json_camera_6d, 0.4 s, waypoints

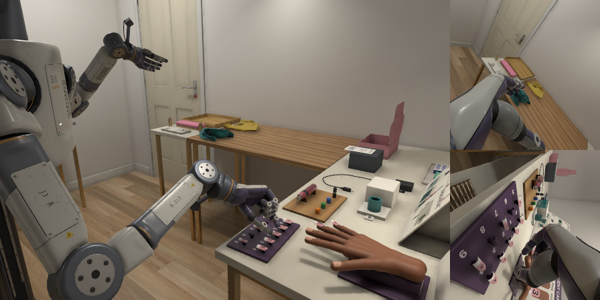R 120 193 751, 63 73 -27, 61 -25 75, 13, tips 15 27 125, 15 66 125, 6 44 75, -10 40 66, -22 39 59. L -268 -379 1262, 88 21 43, 39 20 -90, 96, tips 15 12 123, 21 -106 124, 4 -106 125, -13 -107 122, -28 -104 102. Base. Camera 467, -2 -96 -29
{"right": {"position": [0.120, 0.193, 0.751], "rotation": [-0.482, 0.639, 0.600, 0.611, -0.246, 0.752], "gripper": 0.013, "thumb": [0.015, 0.027, 0.125], "index": [0.015, 0.066, 0.125], "middle": [0.006, 0.044, 0.075], "ring": [-0.010, 0.040, 0.066], "little": [-0.022, 0.039, 0.059]}, "left": {"position": [-0.268, -0.379, 1.262], "rotation": [0.275, -0.956, -0.099, 0.387, 0.204, -0.899], "gripper": 0.096, "thumb": [0.015, 0.012, 0.123], "index": [0.021, -0.106, 0.124], "middle": [0.004, -0.106, 0.125], "ring": [-0.013, -0.107, 0.122], "little": [-0.028, -0.104, 0.102]}, "base": [0.000, 0.000, 0.000]}

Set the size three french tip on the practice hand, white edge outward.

{"right": {"position": [0.107, 0.205, 0.754], "rotation": [-0.484, 0.638, 0.598, 0.602, -0.253, 0.757], "gripper": 0.013, "thumb": [0.015, 0.027, 0.125], "index": [0.015, 0.067, 0.125], "middle": [0.006, 0.044, 0.074], "ring": [-0.010, 0.040, 0.065], "little": [-0.021, 0.039, 0.059]}, "left": {"position": [-0.268, -0.378, 1.263], "rotation": [0.275, -0.956, -0.099, 0.388, 0.205, -0.899], "gripper": 0.096, "thumb": [0.015, 0.012, 0.123], "index": [0.021, -0.106, 0.124], "middle": [0.004, -0.106, 0.125], "ring": [-0.013, -0.107, 0.122], "little": [-0.028, -0.104, 0.102]}, "base": [0.000, 0.000, 0.000]}
